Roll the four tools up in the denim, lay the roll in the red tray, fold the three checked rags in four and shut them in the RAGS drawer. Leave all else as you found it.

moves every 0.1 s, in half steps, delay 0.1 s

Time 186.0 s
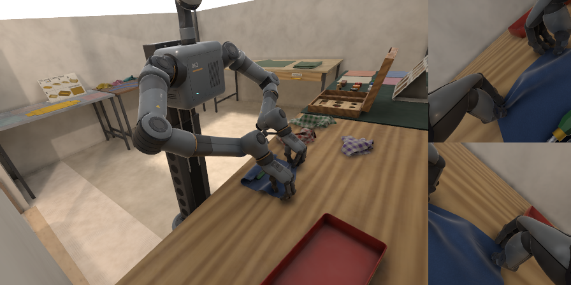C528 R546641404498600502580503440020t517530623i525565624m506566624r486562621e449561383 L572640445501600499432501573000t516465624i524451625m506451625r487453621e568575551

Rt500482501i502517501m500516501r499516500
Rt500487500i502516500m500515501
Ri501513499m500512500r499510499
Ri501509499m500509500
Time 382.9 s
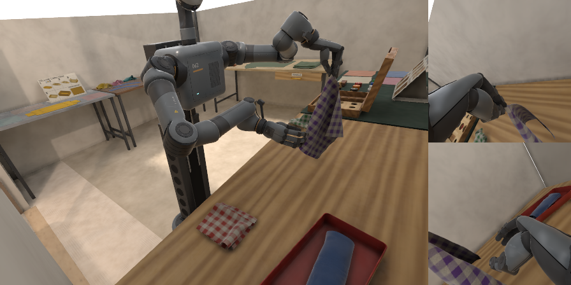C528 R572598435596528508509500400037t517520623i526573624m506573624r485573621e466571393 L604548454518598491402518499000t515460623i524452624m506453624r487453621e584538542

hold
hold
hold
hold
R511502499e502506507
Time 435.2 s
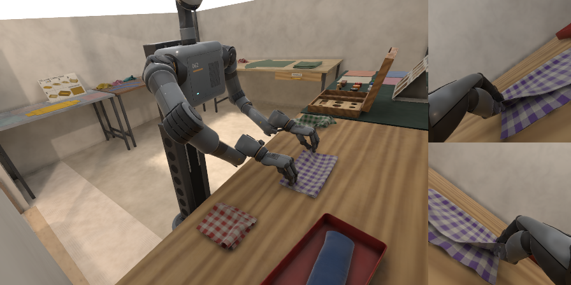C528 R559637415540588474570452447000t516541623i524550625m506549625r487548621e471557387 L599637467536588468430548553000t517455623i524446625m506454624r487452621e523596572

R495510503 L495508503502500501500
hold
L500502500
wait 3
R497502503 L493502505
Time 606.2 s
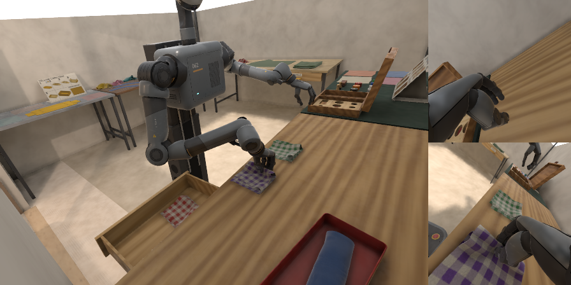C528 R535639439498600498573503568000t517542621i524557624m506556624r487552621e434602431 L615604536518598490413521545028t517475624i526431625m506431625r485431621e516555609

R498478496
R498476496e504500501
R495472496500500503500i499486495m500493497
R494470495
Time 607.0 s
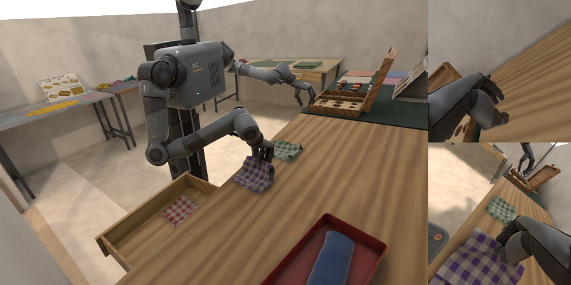C528 R533628437496600497573505568000t517542621i524556625m506555625r487551621e435602429 L615604536518598490413521545028t517475624i526431625m506431625r485431621e516555609

Rt503520491
Rm500492496
R500502500
R498496499
R497486495500498500500
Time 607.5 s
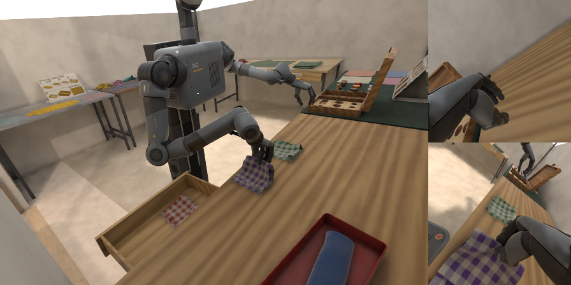C528 R533628437496600497573505568000t517542622i524556625m506555625r487550621e435602429 L615604536518598490413521545028t517475624i526431625m506431625r485431621e515555609

R495474490500496500500
R492462488501494498500
R492454485501494498500
R492452485501494498500
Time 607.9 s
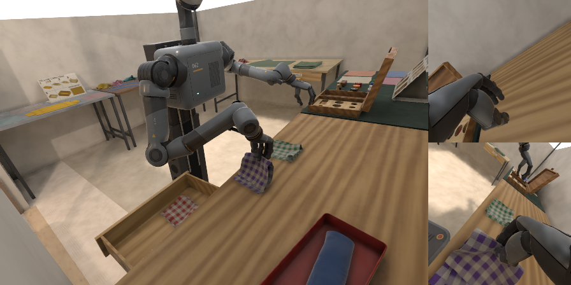C528 R532621435497600497571504570000t517542622i524556625m506555625r487550621e436601427 L615604536518598490413521545028t517475624i526431625m506431625r485431621e515555609

R492450485501492498500e517498489
R493452486501492498500
R498452487503492500500
R499452486504492498500e520488473
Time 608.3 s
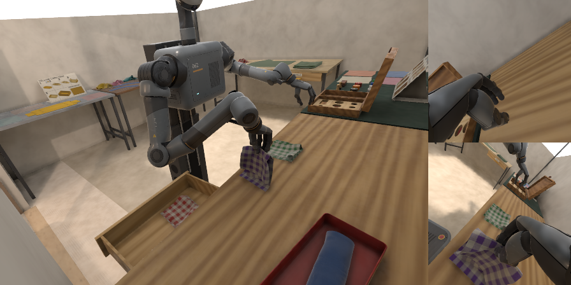C528 R530610432498600498567503574000t517542621i524556625m506555625r487550621e439600424 L615604536518598490413521545028t517475624i526431625m506431625r485431621e516555609

R499456489503492497500e514484468
R499466492501494498500e509484468
R500480494503496500500e505488475
hold
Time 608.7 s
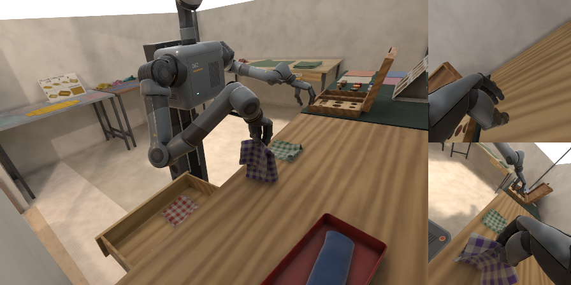C528 R530601429500600500563500577000t517542621i524556625m506555625r487550621e442597418 L615604536518598490413521545028t517475624i526431625m506431625r485431621e516555609

hold
hold
hold
R500502500
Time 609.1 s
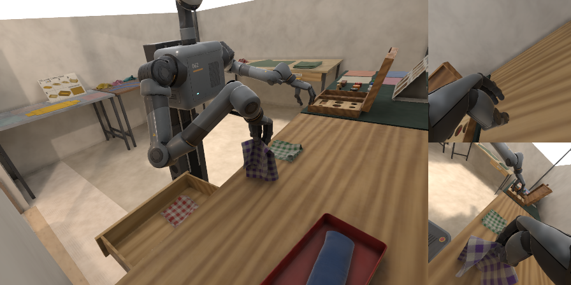C528 R530600429500600500563500578000t517542621i524556625m506555625r487550621e442597416 L615604536518598490413521545028t517475624i526431625m506431625r485431621e516555609

hold
hold
hold
hold
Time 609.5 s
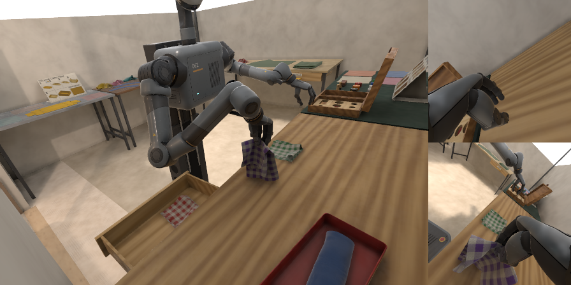C528 R530600429500600501563500578000t517542621i524556625m506555625r487550621e442597416 L615604536518598490413521545028t517475624i526431625m506431625r485431621e516555609

hold
hold
hold
hold
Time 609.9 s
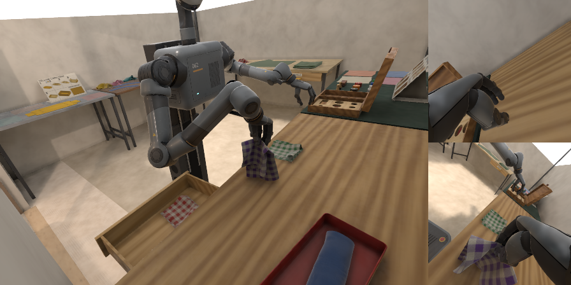C528 R530600429500600501563500578000t517542621i524556625m506555625r487550621e442597416 L615604536518598490413521545028t517475624i526431625m506431625r485431621e516555609

hold
hold
hold
hold
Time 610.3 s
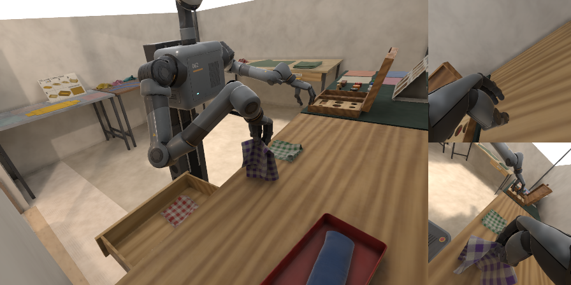C528 R530600429500600501563500578000t517542621i524556625m506555625r487550621e442597416 L615604536518598490413521545028t517475624i526431625m506431625r485431621e516555609

hold
R505510504501500498500
R508522506504500495500
R508530506508500494500
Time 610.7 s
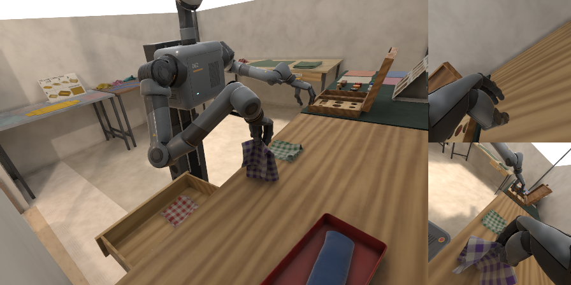C528 R531601430501600501563499578000t517542621i524556625m506555625r487550621e442597417 L615604536518598490413521545028t517475624i526431625m506431625r485431621e516555609

R505536504509500492500
R496536492509500492500
R486534480509500492500
R478530471509500492500
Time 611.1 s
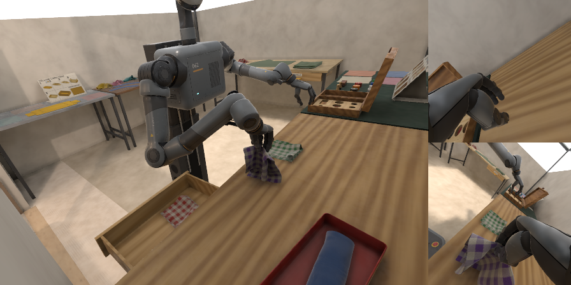C528 R531608429506600508563490577000t517542621i524556625m506555625r487550621e438598420 L615604536518598490413521545028t517475624i526431625m506431625r485431621e516555609

R475530468508500494500
R475528468507502495500
R476524469507500495500
R475522468508500494500
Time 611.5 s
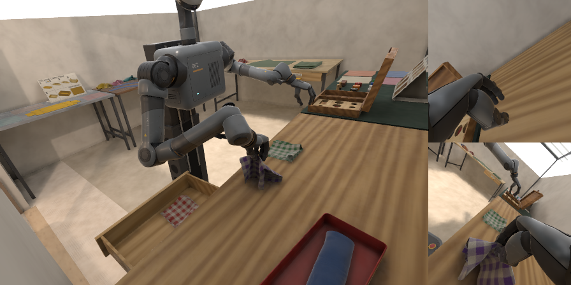C528 R526614423511598514563482576000t517542621i524556625m506555625r487550621e430599423 L615604536518598490413521545028t517475624i526431625m506431625r485431621e516555609

R476520467508500494500
R476520467505500494500e484500510
R476522467505500494500e487500510
R475522468507500495500e486500507
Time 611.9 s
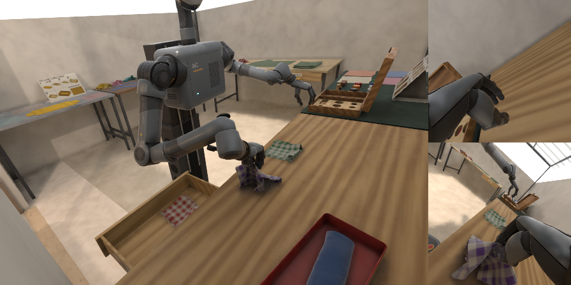C528 R521618416516597519561475575000t517542621i524556625m506555625r487550621e426598425 L615604536518598490413521545028t517475624i526431625m506431625r485431621e516555609

R475522468507500495500
R475522468508500494500
R476522467508500494500
R477524468508500494500
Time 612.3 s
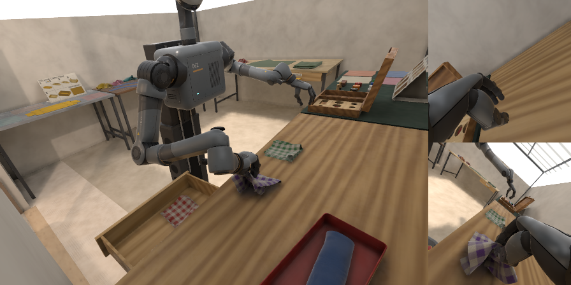C528 R516622409520595525560468573000t517542621i524556625m506555625r487550621e423598426 L615604536518598490413521545028t517475624i526431625m506431625r485431621e516555609

R476524469508500494500
R476526469507500495500
R478528471507500495500
R478528471507500495500
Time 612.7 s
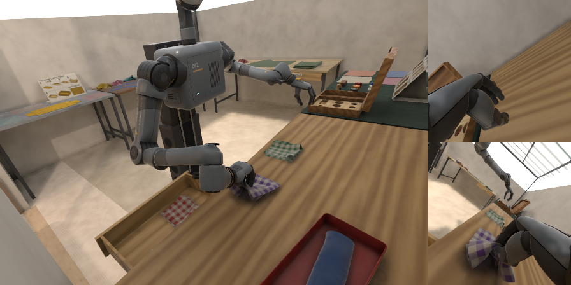C528 R511627403525592530558461571000t517542621i524556625m506555625r487550621e421598425 L615604536518598490413521545028t517475624i526431625m506431625r485431621e516555609

R478530471507500495500
R478530471505500497500
R479528472505500497500
R479528472504500495500
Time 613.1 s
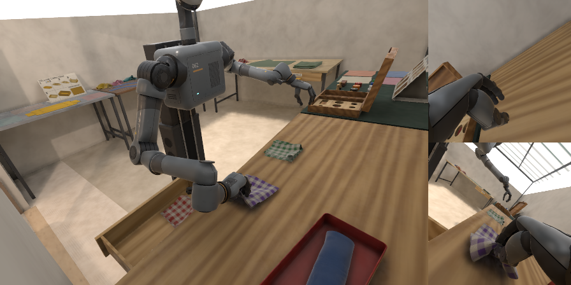C528 R506633397528590535557456569000t517542621i524556625m506555625r487550621e421597424 L615604536518598490413521545028t517475624i526431625m506431625r485431621e516555609

R481528473503500497500
R484524479
R489518485
R495510493500500500500
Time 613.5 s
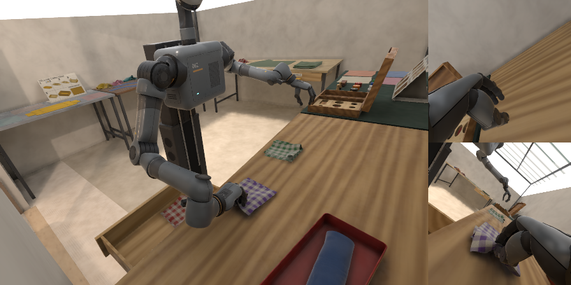C528 R502638392530588536556453568000t517542621i524556625m506555625r487550621e422596422 L615604536518598490413521545028t517475624i526431625m506431625r485431621e516555609

hold
R500502500
hold
Rt503519492
R500502500499500502500t502510496i500494497m500499498r499506501
R498500499495500503500t501491501i501508500m500511500r498518501
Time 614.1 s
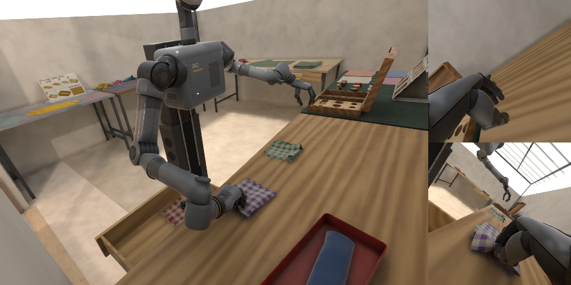C528 R502639391530588536556453568000t517542622i524556625m506555625r487550621e422596422 L615604536518598490413521545028t517475624i526431625m506431625r485431621e516555609

R498498496492500506500t500478502i502518500m500514499r498521500
R498498496491500508500t500475502i502519500m500517500
R498498496491500508500t500483501i501512500r499510499
R497500497491500508500t500493500
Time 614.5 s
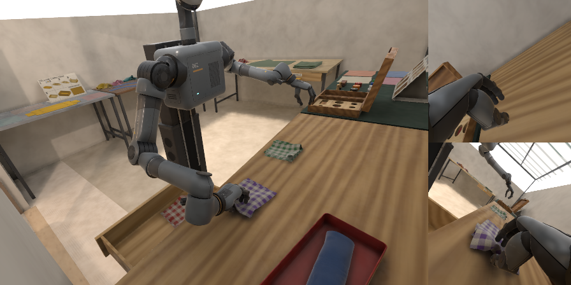C528 R502638390525592531558460571035t517522623i526574624m506572624r485571621e421596421 L615604536518598490413521545028t517475624i526431625m506431625r485431621e516555609

R498500499489500509500t500499500
R498500499489500509500
R500500500491500508500
R500500500489500507500
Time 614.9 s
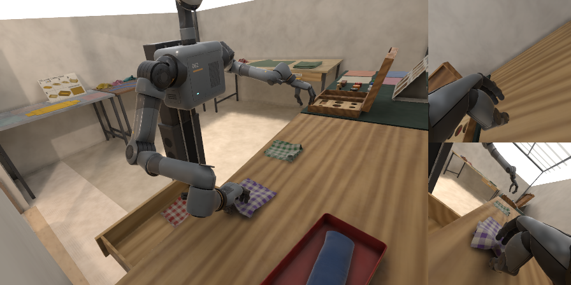C528 R501638390520595525560468573040t517518623i526575624m506575624r485575621e420595421 L615604536518598490413521545028t517475624i526431625m506431625r485431621e516555609

R500500500488500508500
R500500500489500509500
R501502498491500508500
R501502498491500508500
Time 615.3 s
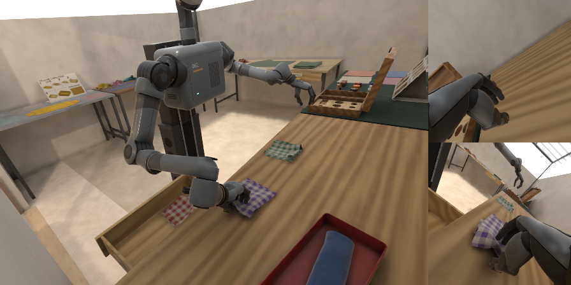C528 R501638389513598516562479576040t517519623i526575624m506575624r485575621e418594420 L615604536518598490413521545028t517475624i526431625m506431625r485431621e516555609

R500502500492500506500
R499502502493500505500
hold
R500502500
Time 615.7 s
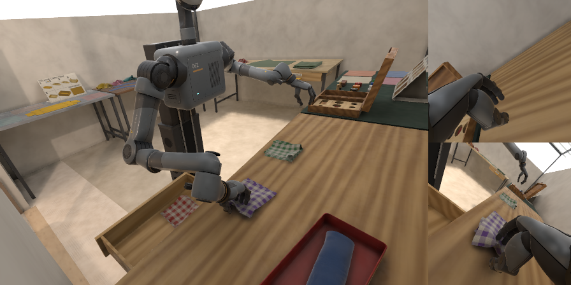C528 R501638389509599511563486577040t517519623i526575624m506575624r485575621e418594420 L615604536518598490413521545028t517475624i526431625m506431625r485431621e516555609

hold
hold
R505502504499500502500t500498500i500501500m500501500r500502500
R509502508496502505500
R515504510493502505500m500501500r500501500
